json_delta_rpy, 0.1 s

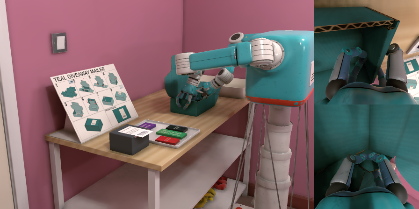R 487 -130 37, 75 2 -66, 48 -71 52, 2, tips 0 -8 123, 7 0 123, 0 8 123, -8 0 122. L 466 96 38, 21 29 -93, -69 72 6, 18, tips 0 23 119, 9 0 114, 0 -8 114, -21 0 119. Base. Camera -304 1642 535, 50 -82 -27, -86 -52 0

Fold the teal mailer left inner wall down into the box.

{"right": {"grip": 0.00}, "left": {"grip": 0.00, "thumb": {"thumb_x": 0.0, "thumb_y": -14.1, "thumb_z": -5.8}, "index": {"index_x": -13.2, "index_y": 0.0, "index_z": -6.4}, "middle": {"middle_x": 0.0, "middle_y": 13.6, "middle_z": -6.3}, "ring": {"ring_x": 12.0, "ring_y": 0.0, "ring_z": -7.4}}}
